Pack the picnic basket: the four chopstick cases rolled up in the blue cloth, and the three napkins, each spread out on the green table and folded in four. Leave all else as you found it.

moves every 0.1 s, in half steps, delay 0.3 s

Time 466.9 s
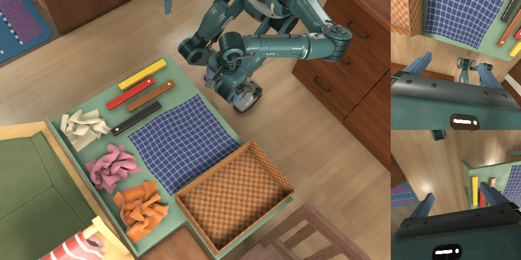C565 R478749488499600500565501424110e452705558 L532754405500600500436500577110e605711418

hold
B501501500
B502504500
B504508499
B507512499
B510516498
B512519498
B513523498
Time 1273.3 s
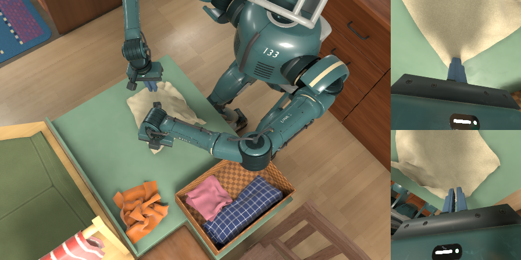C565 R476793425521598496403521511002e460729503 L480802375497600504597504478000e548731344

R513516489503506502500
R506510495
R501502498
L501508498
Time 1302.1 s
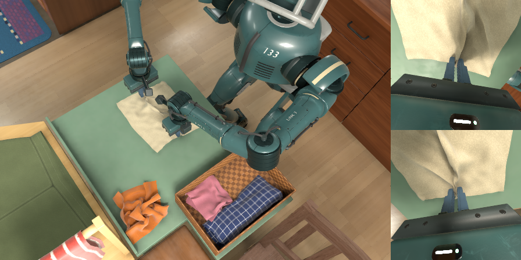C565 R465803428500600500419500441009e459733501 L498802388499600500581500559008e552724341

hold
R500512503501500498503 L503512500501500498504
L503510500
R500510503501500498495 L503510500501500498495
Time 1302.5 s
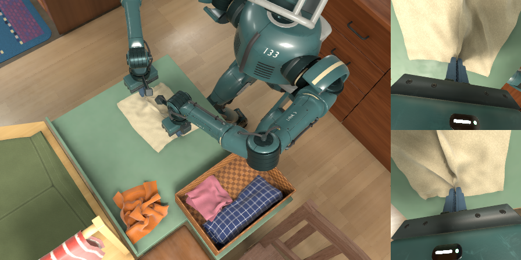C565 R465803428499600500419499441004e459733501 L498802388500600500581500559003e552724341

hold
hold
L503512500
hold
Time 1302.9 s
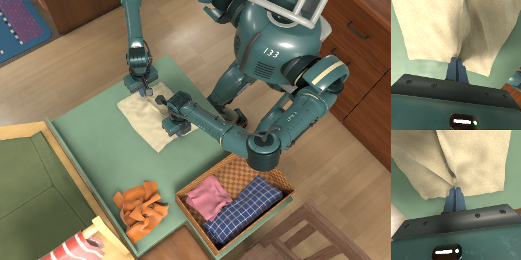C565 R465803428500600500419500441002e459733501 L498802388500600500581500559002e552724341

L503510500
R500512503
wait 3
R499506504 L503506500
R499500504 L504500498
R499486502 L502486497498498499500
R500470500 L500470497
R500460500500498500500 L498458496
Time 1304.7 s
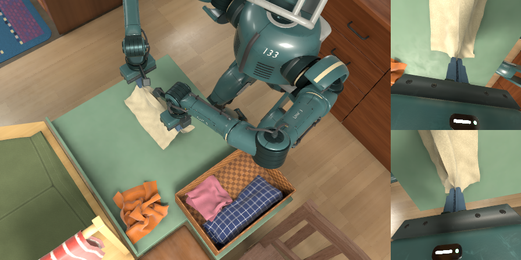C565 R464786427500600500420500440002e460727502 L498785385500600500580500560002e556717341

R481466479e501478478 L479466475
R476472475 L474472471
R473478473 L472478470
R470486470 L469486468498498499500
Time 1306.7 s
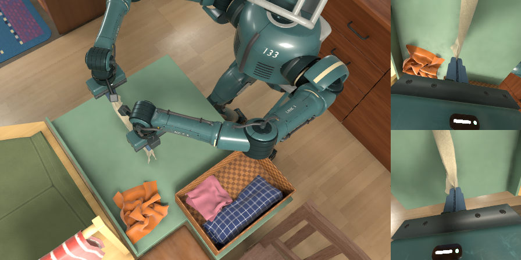C565 R444774406500600500420500440002e460722479 L476773363501600499580500560002e549718347

R505516504495500506500 L506516502497500508500
R508522506493500510500 L510522507495500511500
R513526509492500511500 L515526511492500511500
R517526515491500513500 L518526513491500513500
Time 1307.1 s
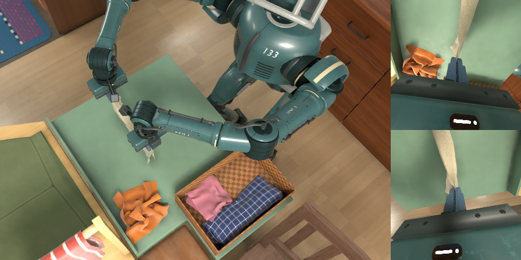C565 R444775406499600499420498440002e460723480 L476775363499600498580502560002e549718346

R523522517489500515500 L523522517489500515500
R527516517489500515500 L526518519489500515500e522482487
R526514519491500513500 L527514517491500513500
R526514519491500513500 L526514519492502511500
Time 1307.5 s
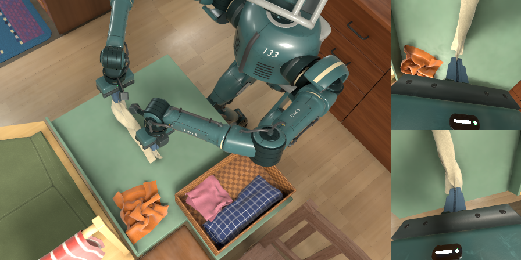C565 R447781408490599492421487441002e459724486 L479780365489599492579513560002e553717342

R526516519492500511500 L526516519492502511500
R526516519492500511500 L526518519492500511500
R524518518492500511500 L525518516492500511500
R524522518493500510500 L524520518493500510500
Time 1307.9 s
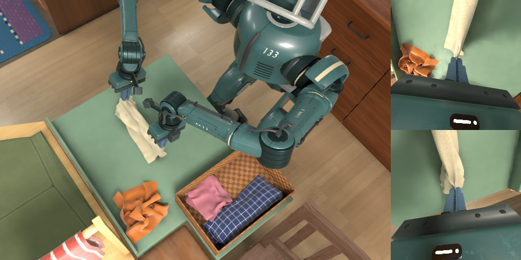C565 R453784412480597485423474442002e459725495 L485784369480597484577526558002e558714340

R524524518493500510500 L524522518493500510500
R523522517493500510500 L524524518493500510500e500492503
R523522517494500508500 L524524518494500508500
R524524518495500506500e502506514 L524522518495500506500
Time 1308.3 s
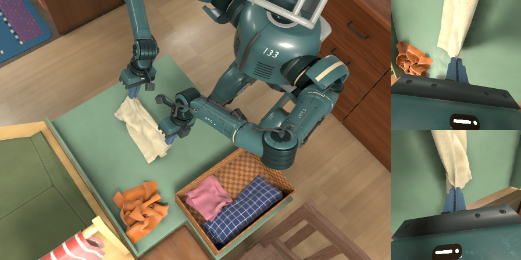C565 R458788416472594479425465444002e459727501 L490788373472594479575535556002e559713339

R524524518496500505500 L524524518496500505500
R524522518498500506500 L525524516496500505500
R524524518498500506500 L524524518496500505500
R523524519498500503500 L524522518
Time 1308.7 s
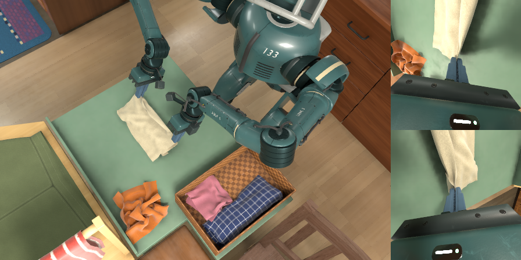C565 R463793420467591474427458446002e460730505 L495793377466591475572542554002e559713340

R520522517498500503500 L523522517497500500500
R518520513 L521520513497500500500
R513514509 L514514508499500502500
R510508507 L508508506
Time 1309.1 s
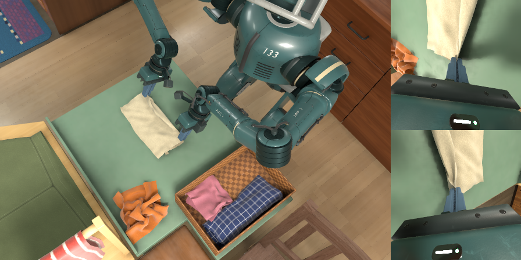C565 R468798424464589473429455447002e460732507 L500798381464589473571545553002e557715340

R505504504 L503504502
hold
hold
hold
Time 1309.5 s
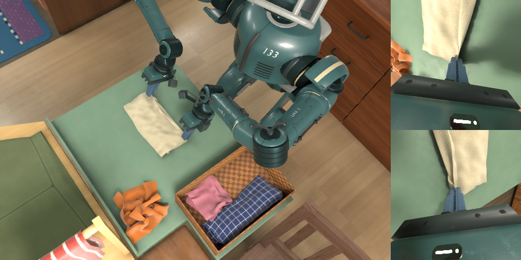C565 R471801426463589472429454447002e460734507 L503801383463589472571546553002e555716341

R500500500499500502500
R502496501499500502510 L502496501499498502510
R508488506498500499506 L508486506499498502505
R512476511498502496512 L513476512503498500515
R514468518497512490500 L517470515507492498500
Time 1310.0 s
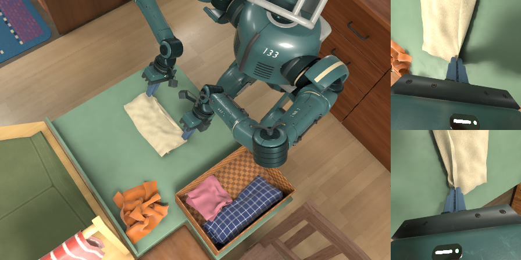C565 R471801426462588472429453447002e460734507 L503801383463589472571546553002e555716341

R511468523495520484508 L515470513511486495515
R505472524493524480500 L512474514514482495500
R500480520492526477500 L508480513515480496500e510490497
R494486515494528478500e513490527 L503486510514480495500
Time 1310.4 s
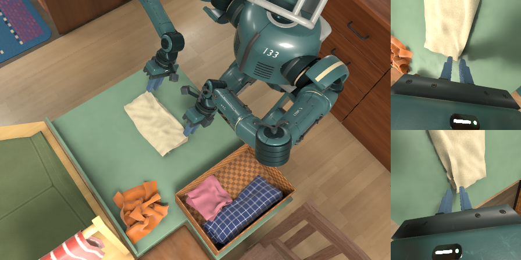C565 R473796429465590472424456452020e461733510 L506795385465590473569544558022e556714341

R491488513494530478500e512490521 L501486508512480497506
R490490510495528479500e509500519 L502486507511480498500
R487492508495528479500e508504513 L501488508511480498503
R485492507495528479500 L500488507511480498500
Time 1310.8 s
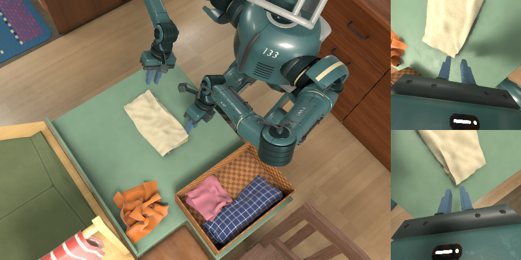C565 R473791433475593474410468471020e464732518 L507791388471593478560535572028e558712340

R482490504497528480500 L500488507511482498504
R480492503498530479500 L500488507511482498500
R479494502498530479500 L500490507510480497504
R476494499499530482500 L500490507510480497500
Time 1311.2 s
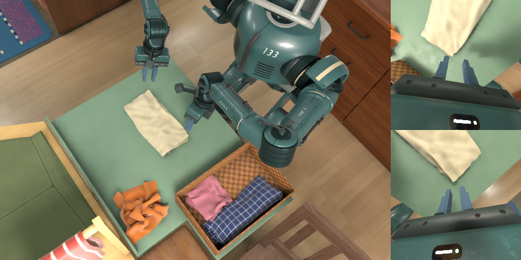C565 R470789435485595475402482492020e466732522 L508789390475595482549528583036e559712340

R474492498500530483500 L500490507511480498504
R471494496501530481500 L498492506511480498500
R468496494501532481500 L498492509510480500503
R467496491501532481500 L498492509510480500500
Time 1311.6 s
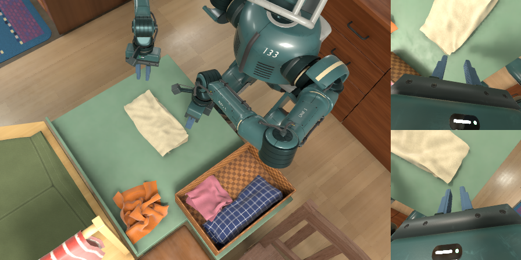C565 R465788435494597476401497515020e466732523 L508786391479597486537521591044e559712339

R464496488501530481500 L497494508510480500503
R461498486503530482500 L497496508510480500500
R457498484503532482500 L497496508510480500503
R454498481503532482500e488492466 L497496508509482502500
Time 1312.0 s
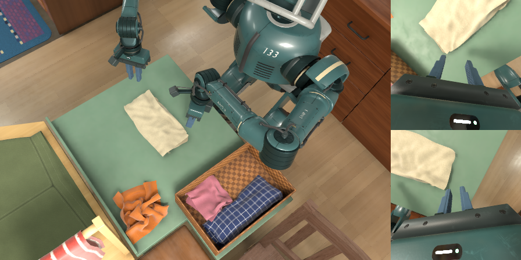C565 R458786433503597478408511538020e465732521 L507784393481598491522513597051e560713339

R451498479505532484500 L495496506509482502504
R454498478505528486500 L495498506509482502500
R458500479504524488500 L496498505506484502500e502494501
R469500485502518491500 L498500503504490501500
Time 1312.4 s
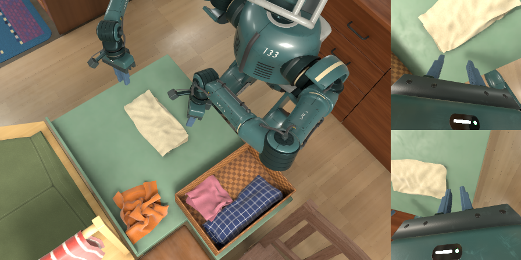C565 R449786429511597479422522558020e462731514 L507784395481598495508506599057e560714338

R480500490501510496500 L499500504502494501500
R491500496501504498500
L500500500500500500503
hold
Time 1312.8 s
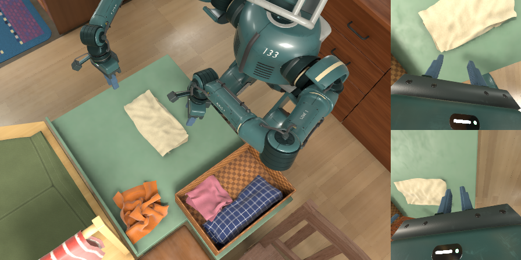C565 R441786425516596479434526571020e460731507 L506783396480598498498502600058e560713338

hold
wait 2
L497500500501496498500
L492500501501492498500
L485502504502488497500
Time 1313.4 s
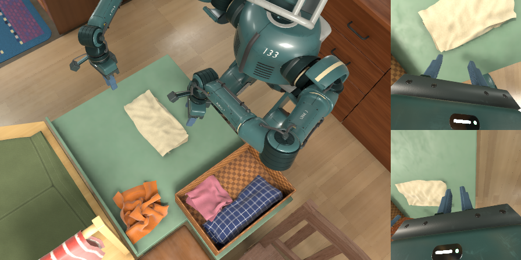C565 R440786425516597480435526571020e460731505 L506783396480598498497502600061e560713338

L476504505504482495505
L469508505505476494500
L465512507506474492505
L464516506506474492500
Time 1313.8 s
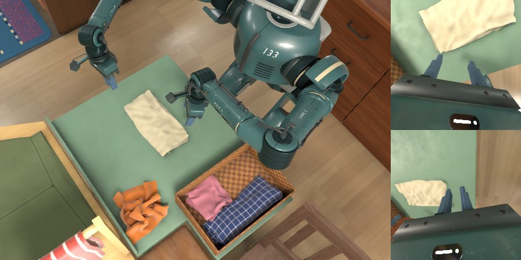C565 R440786425516597480435526571020e460731506 L505783396481598498493501600061e559714339

L461520506505474494504
L459522505503474492500
L459524505503472490500
L458528506502472491500
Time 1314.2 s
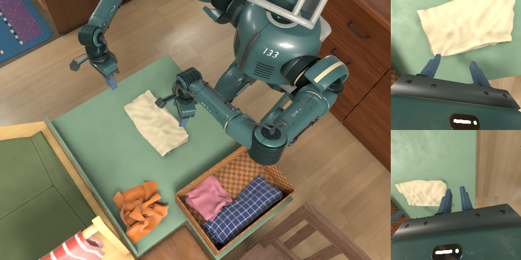C565 R440786425516597480435526571020e460731506 L497786397488599499473498596070e553717343

L458532506502474494500
L460534503502478494500e471520533
L466536502500480493500
L476526502501486496500
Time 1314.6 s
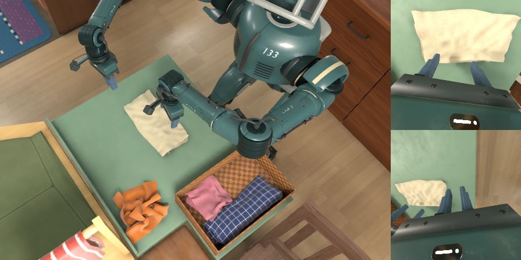C565 R440786425516597480435526571020e460731506 L488791398495600499454498589074e545722350

L486516502500492497500
L493506500500496500500
hold
hold
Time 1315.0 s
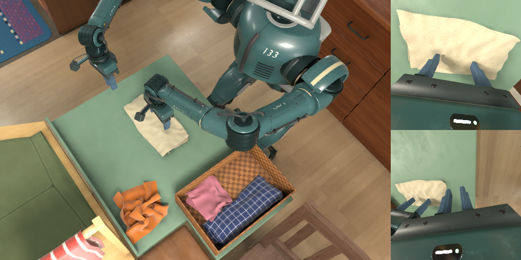C565 R440786425516597480435526571020e460731506 L481798399500600500441500581074e540726356

L500500500
L500502500
L500508500
L500516500
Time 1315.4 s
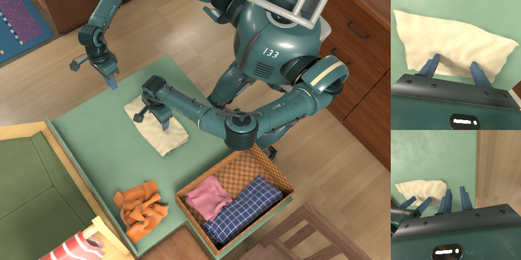C565 R440786425516597480435526571020e460731506 L480799399500600500440500580074e539727357

L500518500
L500518500
L500518500
L502522501
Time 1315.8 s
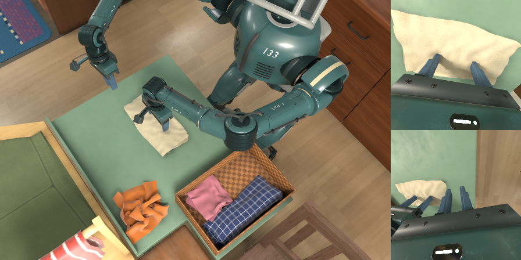C565 R440786425516597480435526571020e460731506 L480801399500600500440500580074e539728357

L500518500
L500514500
L500512500
hold
